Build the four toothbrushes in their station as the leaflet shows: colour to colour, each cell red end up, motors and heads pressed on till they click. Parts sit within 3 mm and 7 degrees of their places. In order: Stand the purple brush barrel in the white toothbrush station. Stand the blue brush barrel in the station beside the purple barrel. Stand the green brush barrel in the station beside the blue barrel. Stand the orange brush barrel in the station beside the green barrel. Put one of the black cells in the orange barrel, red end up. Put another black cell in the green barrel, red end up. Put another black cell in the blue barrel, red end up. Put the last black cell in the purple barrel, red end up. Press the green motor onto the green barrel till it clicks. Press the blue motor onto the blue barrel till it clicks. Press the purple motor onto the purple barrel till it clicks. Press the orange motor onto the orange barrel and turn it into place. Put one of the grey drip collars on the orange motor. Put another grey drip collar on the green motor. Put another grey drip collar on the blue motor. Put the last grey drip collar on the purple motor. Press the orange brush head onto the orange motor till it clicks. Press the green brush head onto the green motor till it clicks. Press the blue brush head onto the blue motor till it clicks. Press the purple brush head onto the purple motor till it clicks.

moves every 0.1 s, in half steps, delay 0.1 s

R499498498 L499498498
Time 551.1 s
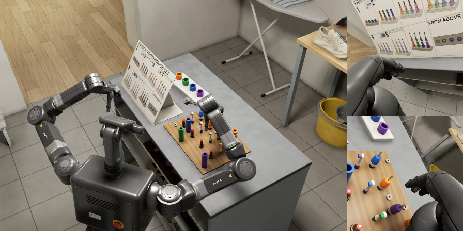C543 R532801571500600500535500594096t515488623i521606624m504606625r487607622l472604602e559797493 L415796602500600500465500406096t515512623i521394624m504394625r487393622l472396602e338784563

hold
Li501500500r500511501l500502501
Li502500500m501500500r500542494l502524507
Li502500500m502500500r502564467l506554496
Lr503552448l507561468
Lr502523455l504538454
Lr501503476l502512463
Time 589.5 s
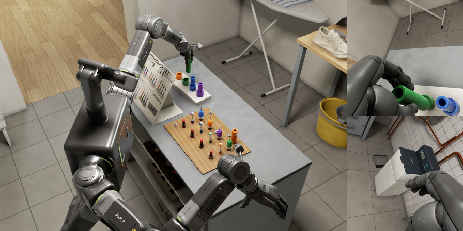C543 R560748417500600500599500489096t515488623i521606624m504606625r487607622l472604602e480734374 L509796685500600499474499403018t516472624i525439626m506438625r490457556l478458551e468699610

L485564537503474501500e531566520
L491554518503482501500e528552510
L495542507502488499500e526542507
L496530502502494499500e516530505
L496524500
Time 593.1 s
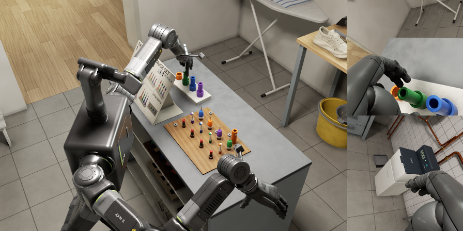C543 R560748416500600500599500489096t515488623i521606624m504606625r487607622l472604602e480733374 L511809680502600501478502402050t515486625i524421625m506421625r490460562l479461558e479707608

L539496417500538500500r500500502
L534496426498538501500r500500502
L530498431498538501500r500500502
L527496434499538498500r500500502
L528496436500540500500e497484490
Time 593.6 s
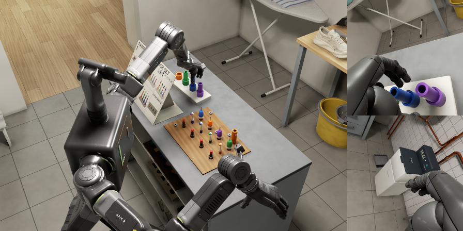C543 R561748417500600500599500489096t515488623i521606624m504606625r487607622l472604602e480733374 L522808659502600501443502418050t515486625i524421625m506420625r490460565l479461559e488700595

L527496439500538500500e477482507
L528496441497538499500e465484520
L526496442498538501500e463486524
L527496443500540500500e468490521
L524498443500540500500e475494517
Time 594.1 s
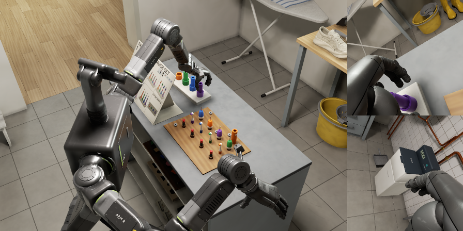C543 R561747416500600500599500489096t515488623i521606624m504606625r487607622l472604602e480733374 L529808645501600500420501441050t515486625i524421625m506420625r490460566l479461559e483696597

L524496445500538500500e475498517
L525494444500538500500e471500522
L524496445500538500500e468504525
L524496445499538498500e471508526
L524496445497538499500e488508515
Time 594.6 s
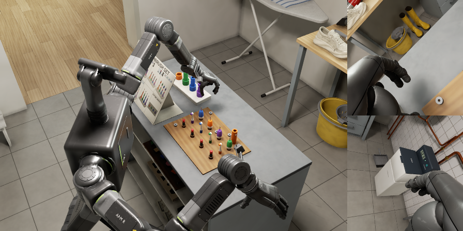C543 R561748416500600500599500489096t515488623i521606624m504606625r487607622l472604602e480734374 L537808629501600500403501476050t515486625i524421625m506420625r490460566l479461559e475696603

L525496444500538500500e514502493
L524496443500538500500e531500477
L526496442500540500500e528502481
L524496443500540500500e526504485
L524496443500538500500e521506489
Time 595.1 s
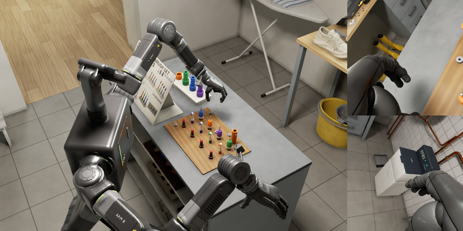C543 R561748416500600500599500489096t515488623i521606624m504606625r487607622l472604602e480734374 L543807616501600500400501508050t515486625i524421625m506420625r490460566l479461559e479696601

L524498441500538500500e516510492
L525496440500538500500e517512494
L527496439500538500500e519512493
L531494437500538500500e520514492
L532496432500540500500e522516491
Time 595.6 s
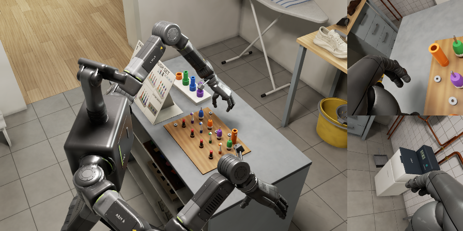C543 R561748416500600500599500489096t515488623i521606624m504606625r487607622l472604602e480733374 L551807600500600500409500542050t515486625i524421625m506420625r490460566l479461559e484698598

L533496429500538500500e526518489
L533498425499538498500e529522487
L534504422499536498500e531528486
L533510425500532500500e533532485
L528516441500524500500e529534490
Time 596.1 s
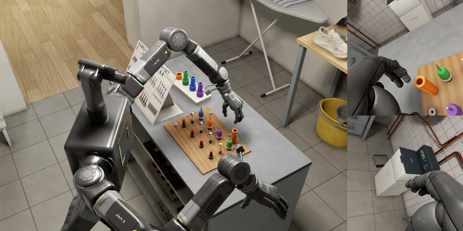C543 R561748416500600500599500489096t515488623i521606624m504606625r487607622l472604602e480734374 L560808581500600500429500571050t515486625i524421625m506420625r490460566l479461559e491704595

L517522460499516498500
L509526478499510498500
L502526490
L500516496
L497504499
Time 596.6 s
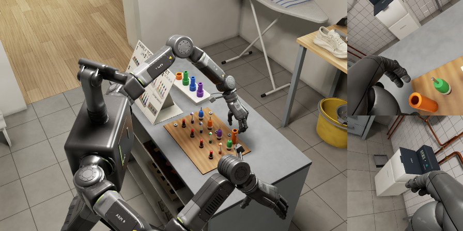C543 R561748416500600500599500489096t515488623i521606624m504606625r487607622l472604602e480734374 L564815573500600500438500578050t515486625i524421625m506420625r490460566l479461559e497712593

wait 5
L498498501
hold
hold
hold
L497514499t500495500i499505500m500505500
